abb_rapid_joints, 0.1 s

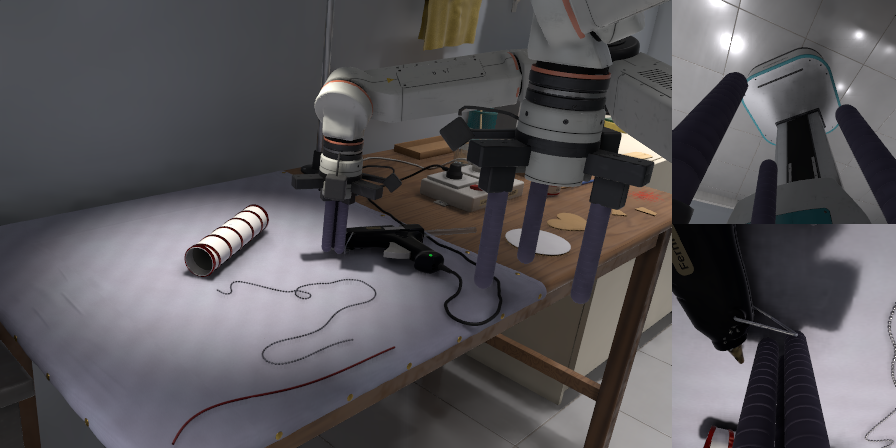R joints 140 78 29 93 71 93 -72, 539 -577 22, 1 0 -100, -79 61 -1, 8. L joints 132 10 81 111 -23 -93 110, 360 -110 218, 0 2 -100, -17 -99 -2, 80. Torso joints 580. Camera 545 446 475, -1 -93 -38, -100 -3 8
T_ROB_R: MoveAbsJ [140.4,78.1,29.0,92.7,70.6,93.2,-71.7], vmax, fine, tool0;
T_ROB_R: g_MoveTo 8.4;
T_ROB_L: MoveAbsJ [132.0,10.0,81.3,110.6,-22.8,-92.7,110.3], vmax, fine, tool0;
T_ROB_L: g_MoveTo 80.5;
Set_torso [580.4];

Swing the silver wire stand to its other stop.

T_ROB_R: MoveAbsJ [142.7,80.4,28.1,95.1,68.0,95.2,-71.4], vmax, fine, tool0;
T_ROB_R: g_MoveTo 0.0;
